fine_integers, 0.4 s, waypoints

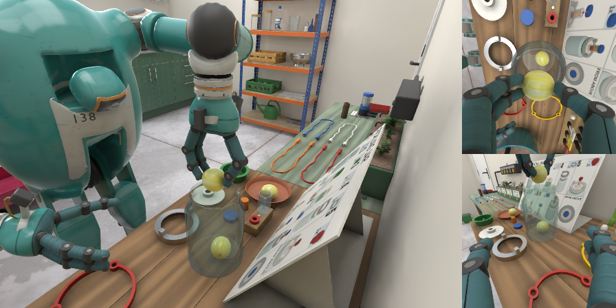R 366 -157 886, 63 75 -18, 77 -64 0, 126, tips 0 -75 146, 12 74 147, -12 74 147. L 500 -7 974, 0 0 -100, 100 0 0, 39, tips 0 28 145, 12 -28 146, -12 -28 147. Base. Camera 740 -313 1221, -49 74 -47, 83 56 2
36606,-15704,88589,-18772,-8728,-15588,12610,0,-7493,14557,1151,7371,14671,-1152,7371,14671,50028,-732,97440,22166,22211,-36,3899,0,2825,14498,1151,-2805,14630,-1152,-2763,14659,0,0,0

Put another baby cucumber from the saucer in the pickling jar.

36603,-15701,88580,-18772,-8726,-15587,12610,0,-7487,14560,1151,7360,14675,-1152,7360,14675,50101,-657,94548,22174,22201,-45,2513,0,2778,14499,1152,-2756,14630,-1152,-2714,14659,-22,7,-3
